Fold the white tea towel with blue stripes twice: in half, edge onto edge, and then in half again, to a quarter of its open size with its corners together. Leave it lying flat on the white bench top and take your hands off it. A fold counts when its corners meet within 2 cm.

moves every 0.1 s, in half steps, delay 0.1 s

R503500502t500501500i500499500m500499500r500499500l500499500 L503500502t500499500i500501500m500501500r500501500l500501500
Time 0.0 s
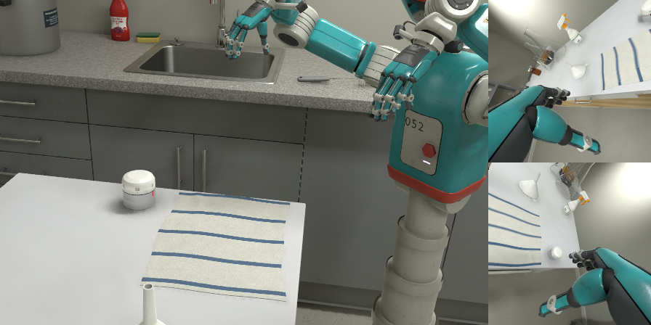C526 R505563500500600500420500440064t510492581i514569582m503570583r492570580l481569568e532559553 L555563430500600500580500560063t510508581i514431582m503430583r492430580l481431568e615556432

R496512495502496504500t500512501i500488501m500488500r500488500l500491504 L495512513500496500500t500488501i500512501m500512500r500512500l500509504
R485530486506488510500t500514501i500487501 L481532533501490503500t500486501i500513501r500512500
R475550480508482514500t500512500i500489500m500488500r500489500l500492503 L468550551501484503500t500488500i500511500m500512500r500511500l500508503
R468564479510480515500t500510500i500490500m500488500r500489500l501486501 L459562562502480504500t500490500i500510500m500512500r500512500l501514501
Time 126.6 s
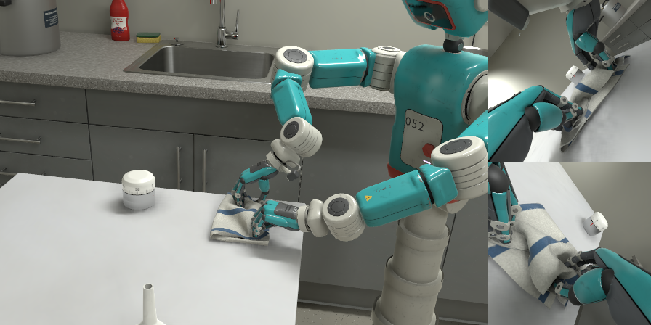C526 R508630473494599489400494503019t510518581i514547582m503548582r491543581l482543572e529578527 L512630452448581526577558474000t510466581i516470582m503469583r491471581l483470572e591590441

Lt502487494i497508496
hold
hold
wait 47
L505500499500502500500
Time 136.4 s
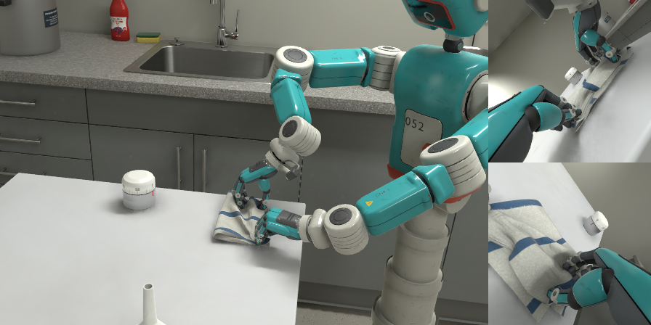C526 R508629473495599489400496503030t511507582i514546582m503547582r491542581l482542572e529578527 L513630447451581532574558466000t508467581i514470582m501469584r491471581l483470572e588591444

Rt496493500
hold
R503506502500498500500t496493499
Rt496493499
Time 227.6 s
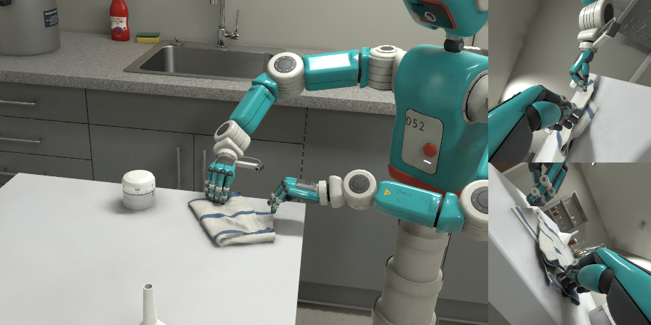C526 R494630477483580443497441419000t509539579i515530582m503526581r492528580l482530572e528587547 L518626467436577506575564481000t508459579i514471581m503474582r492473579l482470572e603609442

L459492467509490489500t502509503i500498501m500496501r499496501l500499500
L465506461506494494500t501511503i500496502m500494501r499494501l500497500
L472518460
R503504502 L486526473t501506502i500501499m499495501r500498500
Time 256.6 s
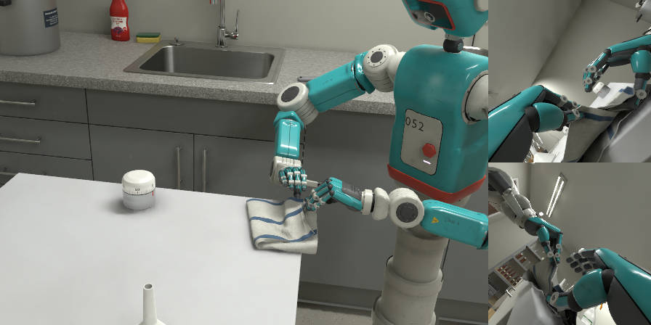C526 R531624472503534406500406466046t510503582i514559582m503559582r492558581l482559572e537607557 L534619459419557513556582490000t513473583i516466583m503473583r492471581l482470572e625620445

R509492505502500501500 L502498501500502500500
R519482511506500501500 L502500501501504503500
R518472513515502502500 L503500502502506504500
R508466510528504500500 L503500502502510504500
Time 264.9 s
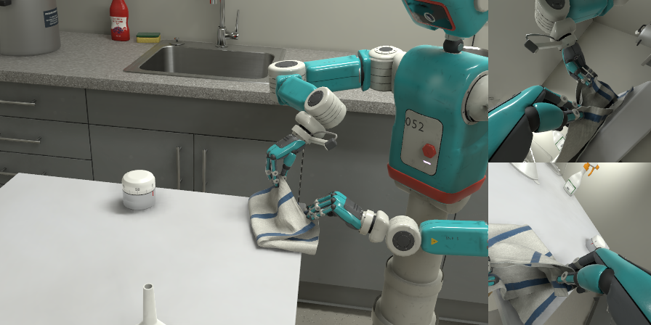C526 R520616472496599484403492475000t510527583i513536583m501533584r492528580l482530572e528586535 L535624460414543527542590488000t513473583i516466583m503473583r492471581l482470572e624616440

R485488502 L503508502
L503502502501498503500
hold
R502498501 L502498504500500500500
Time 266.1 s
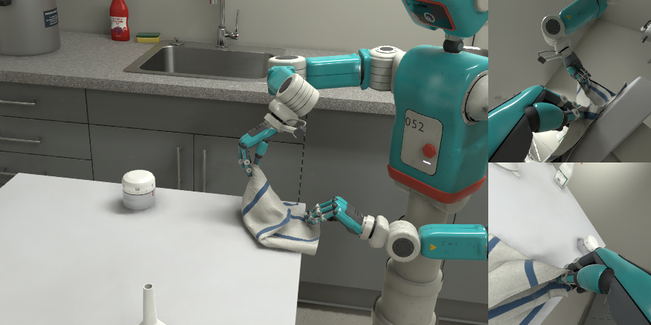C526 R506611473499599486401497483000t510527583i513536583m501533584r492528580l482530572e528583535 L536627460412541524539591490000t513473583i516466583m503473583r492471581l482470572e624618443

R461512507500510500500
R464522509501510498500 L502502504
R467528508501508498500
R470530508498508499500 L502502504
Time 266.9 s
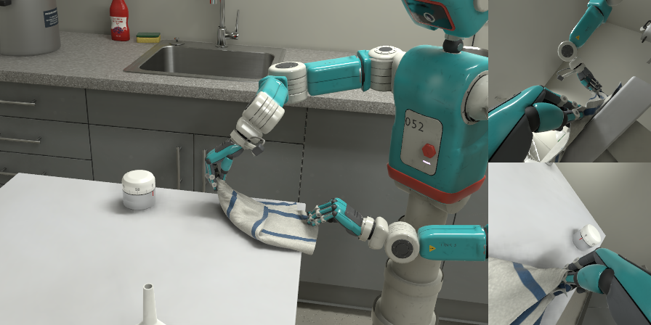C526 R492622475500599486400499496000t510527583i513536583m501533584r492528580l482530572e528586533 L536628461412541524539591490000t513473583i516466583m503473583r492471581l482470572e624619443

R492518505500502500500 L501500503
hold
hold
hold
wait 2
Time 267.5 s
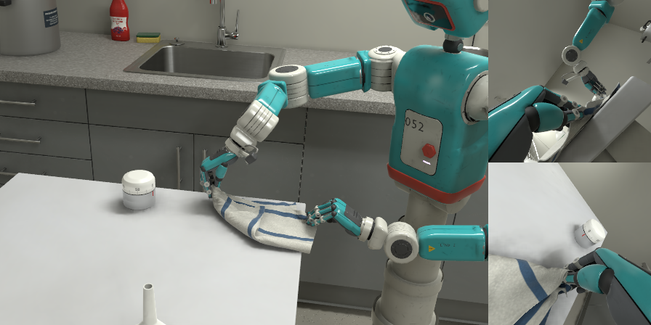C526 R490625476500599486400500497000t510527583i513536583m501533584r492528580l482530572e529588532 L536628461412541524539591490000t513473583i516466583m503473583r492471581l482470572e624619444

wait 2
R505496503 L496480495499498490500
R505494503 L489462487501496479500
R504494500 L487454483502496473500
R504494500 L484450484500496472500
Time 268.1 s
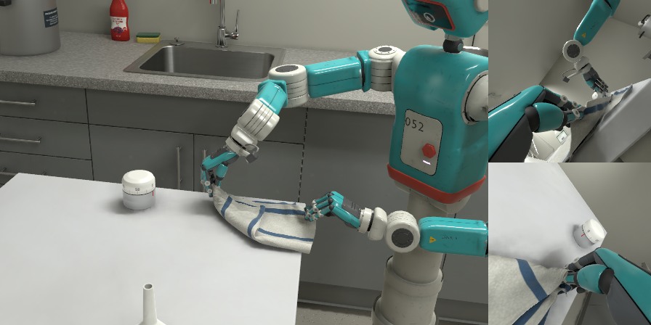C526 R490625476500599486400500497000t510527583i513536583m501533584r492528580l482530572e529588532 L534623459416549523548587491000t513473583i516466583m503473583r492471581l482470572e624617442

R504494500 L482450483502498473500
R504494500 L483450481505498473500
R505492499 L484450484505498473500e469454474
R507492500 L485448486504498474500
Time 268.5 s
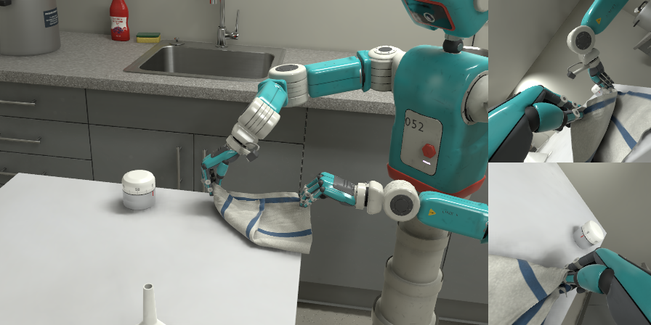C526 R491624475500599486400500497000t510527583i513536583m501533584r492528580l482530572e529587532 L530613455427565523565575494000t513473583i516466583m503473583r492471581l482470572e620610436

R507494500 L486452496504498477500
R504494500 L490458506505498480500
L496474507504498489500
L500490504
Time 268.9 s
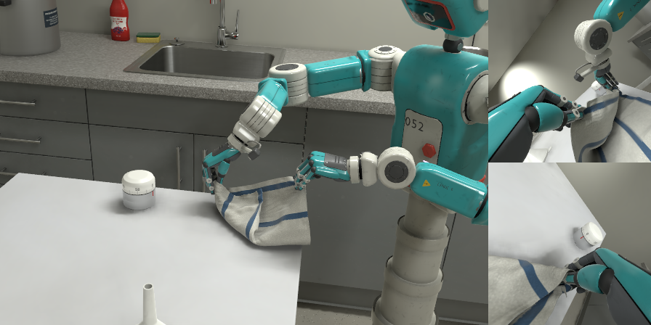C526 R491623475500599486400500497000t510527583i513536583m501533584r492528580l482530572e529587532 L527605454438575524577564497000t513473583i516466583m503473583r492471581l482470572e614602433

L502498504500500500500
hold
hold
R498500503 L501506514499500502500
R494502503 L500516528497498505500
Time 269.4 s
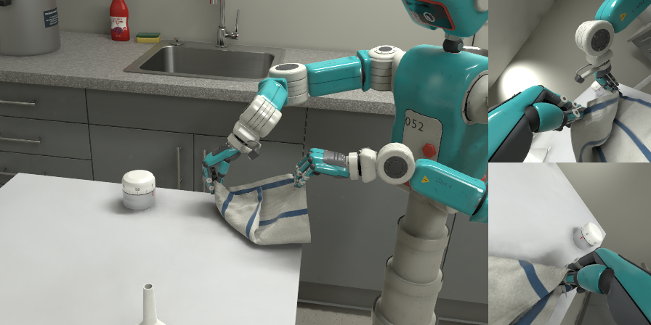C526 R491623475500599486400500497000t510527583i513536583m501533584r492528580l482530572e529587532 L527605455439575524577564497000t513473583i516466583m503473583r492471581l482470572e613602433

R491502504 L499522537496496507500
R490502506 L499522537498496508500
R492502505 L500524535498496508500
R492502505 L503526534497496510500
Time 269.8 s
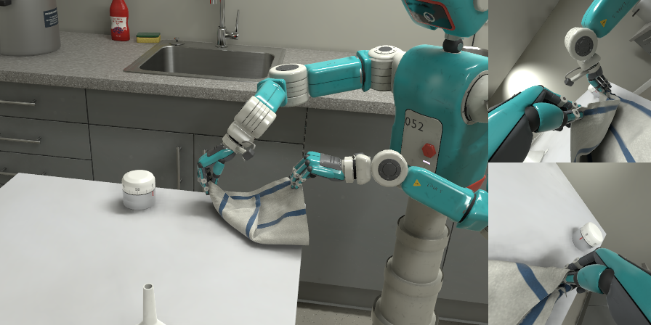C526 R489623475500599486400500497000t510527583i513536583m501533584r492528580l482530572e529587531 L526609461434573521574567498000t513473583i516466583m503473583r492471581l482470572e612609437

R492502505 L504528533497496510500
R492504505 L504528533497496510500
R492504505 L503530530495496509500
R495504504 L504532528494496510500
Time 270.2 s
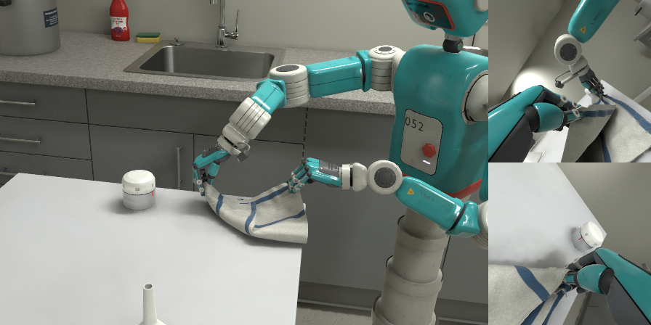C526 R486624476500599486400500497000t510527583i513536583m501533584r492528580l482530572e529587530 L526616468429568516569573498000t513473583i516466583m503473583r492471581l482470572e613620447

R495504504 L504532528494496510500
R495504504 L505532526495496509500
R497502505 L505532524495496509500
R497502505 L504530521496496507500
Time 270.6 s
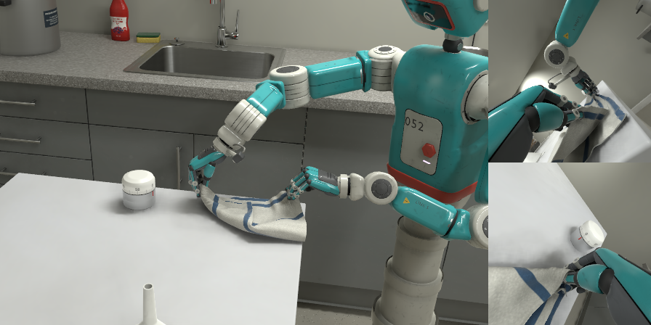C526 R484625477500599486400500497000t510527583i513536583m501533584r492528580l482530572e529587530 L527623474423563511563577497000t513473583i516466583m503473583r492471581l482470572e616626456

L502516513497496505500
R503500502 L502504504
hold
hold
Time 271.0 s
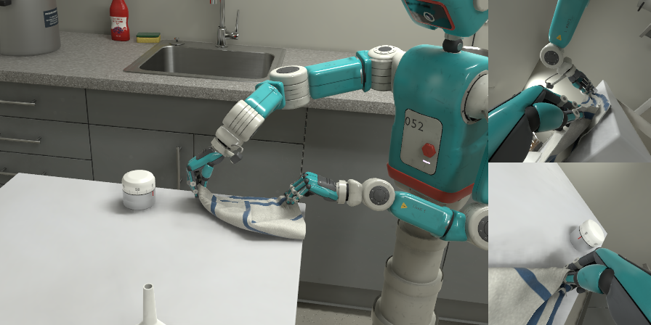C526 R484626477500599486400500497000t510527583i513536583m501533584r492528580l482530572e529588530 L527625475422562509562579497000t513473583i516466583m503473583r492471581l482470572e616628460

hold
hold
L503498499
hold
hold
L503498499
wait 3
R503504502498500499500t502517494i501492497m502496497r499503501l499502501
R502510501t501502499i501503500m501506499r499509501l497510502
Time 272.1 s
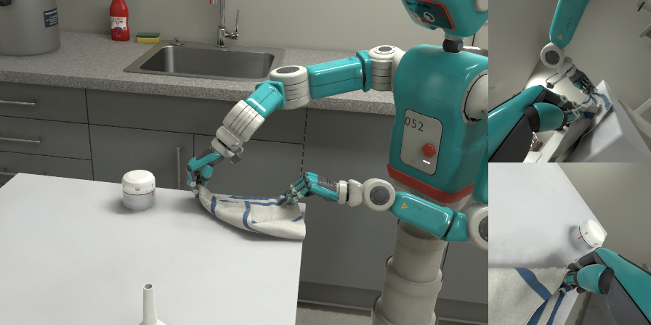C526 R484626477500599486400500497000t510527583i513536583m501533584r492528580l482530572e529588530 L527625475422562509562578497000t513473583i516466583m503473583r492471581l482470572e616628460

R499510502t500486499i501515499m501516499r499520501l498520501
R496506502t499481499i500517499m501517499r500520500l500523499
R496502502t499481499i500514499m501515499r500515499l502514498
R496500502t500490499m500507499r501508499
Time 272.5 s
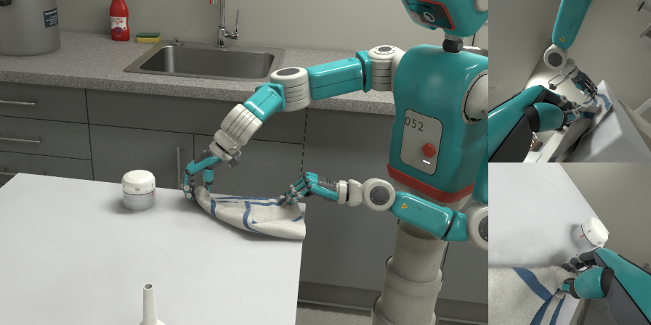C526 R482628477501599486400500497026t510514583i514550583m503549583r491548581l480552573e529589529 L527625475422562509562578497000t513473583i516466583m503473583r492471581l482470572e616628460

R496498502r501504499l501502499
R498498503
R498496503
R497492505
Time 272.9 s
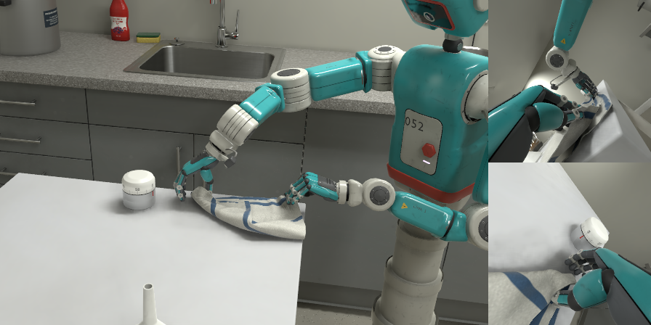C526 R481628477501599486400500497036t510508582i514554583m502554582r492554580l482555572e530588528 L527625475422562509562578497000t513473583i516466583m503473583r492471581l482470572e616628460

R499482509493500500500
R502472513484500500500
R508464518478500498500
R511460525473498498500
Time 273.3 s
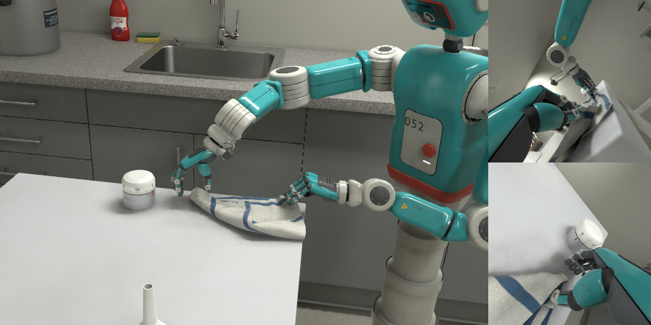C526 R480625478501598480400500497037t510508582i514554583m502554582r492554580l482555572e529588531 L527625475422562509562579497000t513473583i516466583m503473583r492471581l482470572e616628460

R518462529473496498500
R522468529475494499500
R518480517484496500500
hold
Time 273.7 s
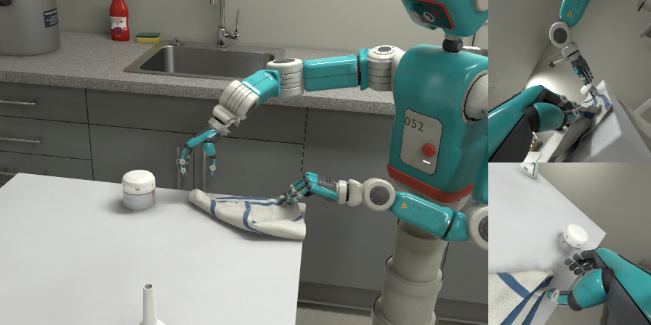C526 R483617484503592461400500494037t510508582i514554583m502554582r492554580l482555572e528587547 L527625475422562509562578497000t513473583i516466583m503473583r492471581l482470572e616628460

R504496500
R503498499500500500500
hold
R505498503497500501500t500494500i500506500m500506500r500506500l500505500 L504496500
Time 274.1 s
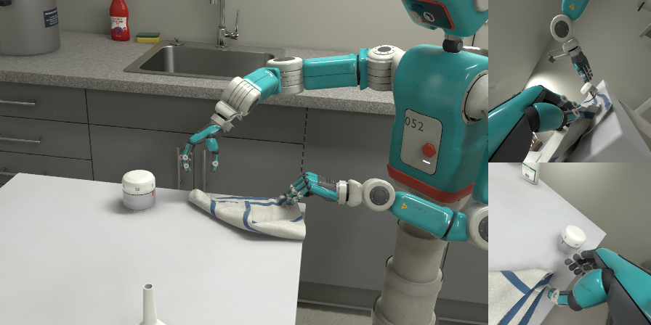C526 R483617484503591459400501494037t510508582i514554583m502554582r492554580l482555572e528587547 L527625475422562509562578497000t513473583i516466583m503473583r492471581l482470572e616628459

R507494509493500500500t500493500i500507500m500507500r500507500 L502478497
R508490514487498499500 L500456493
R510488518482496499500l500502499 L497444489
R512488519479496499500 L495440485502500501500
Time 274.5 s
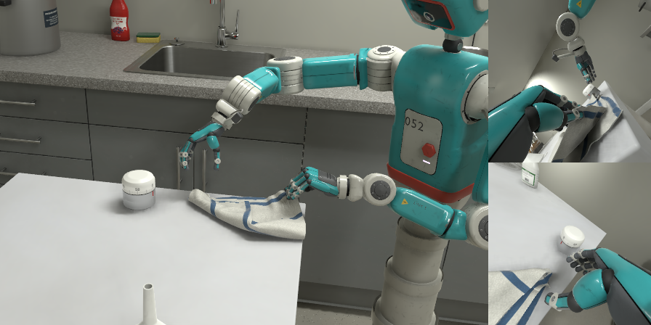C526 R484616486504589455400501493049t510502582i514560583m502560582r492560580l481560572e528587550 L526621474422562509562579497000t513473583i516466583m503473583r492471581l482470572e615627458

R512490519479496499500 L490438485
R513490517479498499500 L488438486
R511490516482498499500l501499501 L484442484
R512492514485496498500 L481444482498500499500
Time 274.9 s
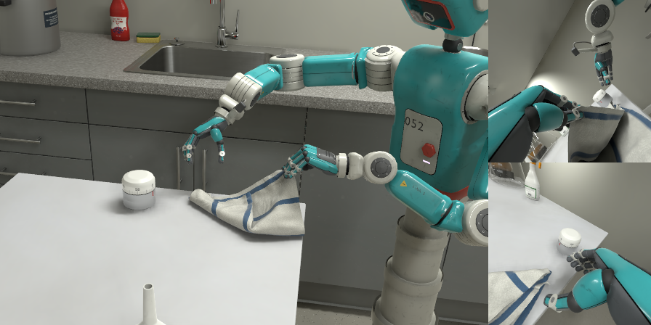C526 R486613490506580440400500490050t510501582i514561583m502561582r492561580l481562571e531587559 L523607471422562510562579497000t513473583i516466583m503473583r492471581l482470572e607620451

R512494512485496498500l501500500 L475446480499500497500
R512494512485498498500l500501500 L471446478500500496500
R512494512487498499500 L469448477500500496500
R512494512487498499500 L469450477499500495500
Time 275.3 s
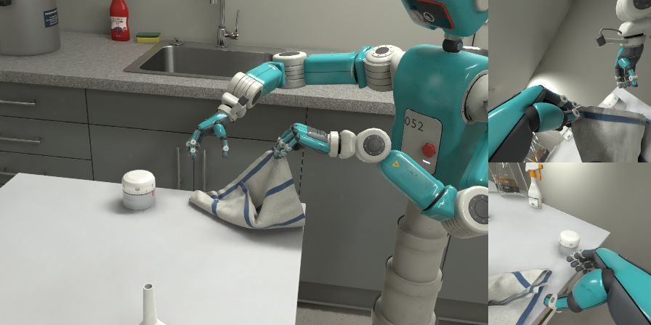C526 R487612492508573432401500488050t510501582i514561583m502561582r492561580l482562571e533587564 L517595466424564510564577497000t513473583i516466583m503473583r492471581l482470572e599610446

R512494512487498499500 L468450479499500495500
R510494511489498498500 L470454480500500496500
R508494507494498499500 L484470488
R505498503497500501500 L498488496
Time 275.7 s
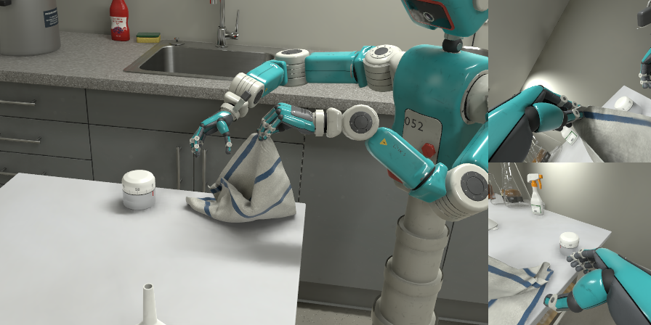C526 R489611494510567427401500487050t510501582i514561583m502561582r492561580l482562571e534587567 L510587462426567510567575497000t513473583i516466583m503473583r492471581l482470572e594602444

R505498499
hold
hold
hold
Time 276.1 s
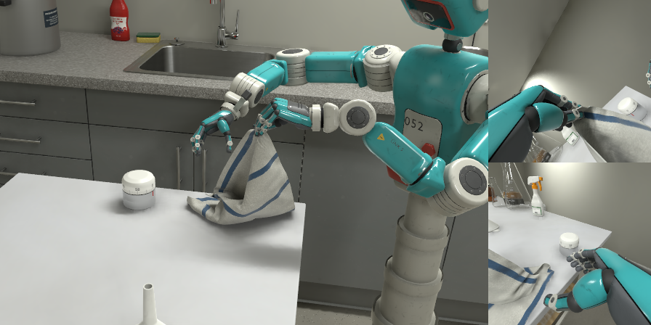C526 R489611494510566426401500487050t510501582i514561583m502561582r492561580l482562571e534587568 L509585462426567510567575497000t513473583i516466583m503473583r492471581l482470572e593601444

R504500498 L504500500
hold
R505500499 L505500499
hold
hold
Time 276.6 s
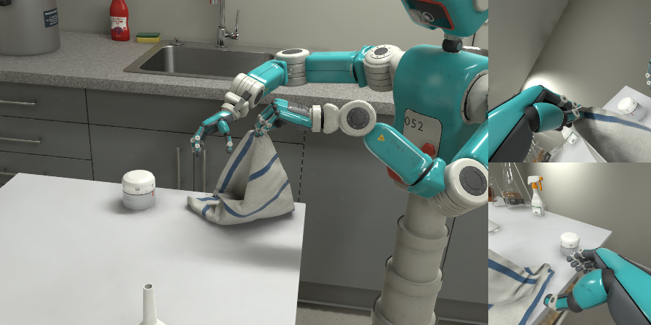C526 R489611494510566426401500487050t510501582i514561583m502561582r492561580l482562571e534587567 L510586461426567510567575497000t513473583i516466583m503473583r492471581l482470572e593601444

hold
L502496501498500499500
L492482505499502497500e485474498
L484466507500502496500
L478458513499500495500
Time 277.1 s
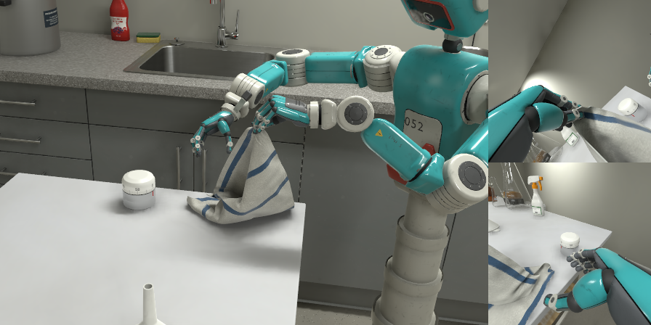C526 R489611494510566426401500487050t510501582i514561583m502561582r492561580l482562571e534587567 L507582462427568510568573496000t513473583i516466583m503473583r492471581l482470572e591597444

L477456519
L479460524499500497500
L478462529
L478466533
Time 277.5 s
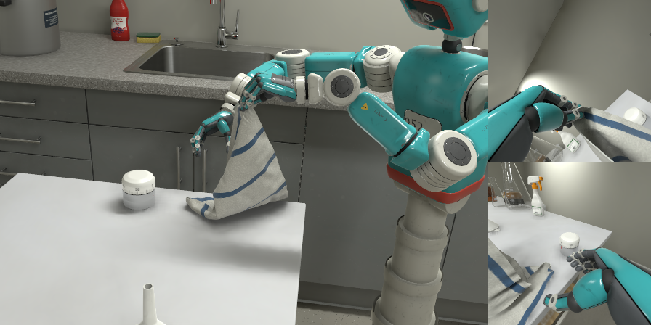C526 R489611494510566426401500487050t510501582i514561583m502561582r492561580l482562571e534587567 L502575466429570509570571496000t513473583i516466583m503473583r492471581l482470572e585590447

L478472538
L479478536e477466531
L482482531e483464525
L492488518
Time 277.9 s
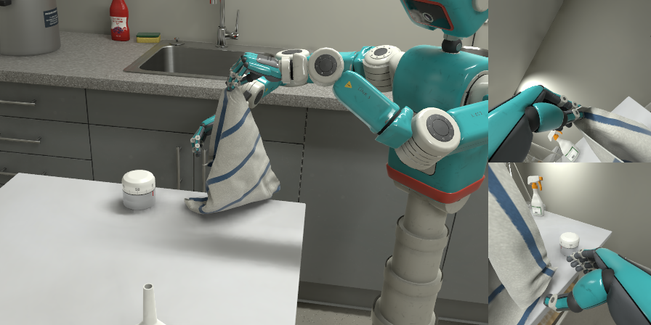C526 R489611494510566426401500487050t510501582i514561583m502561582r492561580l482562571e534587567 L496569474429570509570571496000t513473583i516466583m503473583r492471581l482470572e580584454

hold
hold
hold
hold
